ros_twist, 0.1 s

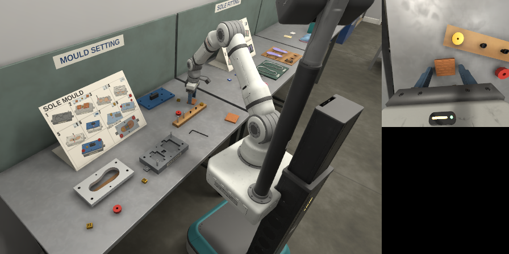R 630 -120 26, 0 0 -100, -51 86 1, 66. Base. Camera -323 750 885, 56 -52 -64, -64 -77 6

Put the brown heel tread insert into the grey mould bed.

twist: {linear: {x: -0.003, y: 0.001, z: -0.024}, angular: {x: 0.00, y: 0.00, z: 0.00}}
gripper: {position: 0.066}
cmd_vel: {linear: {x: 0.000, y: 0.000}, angular: {z: 0.00}}
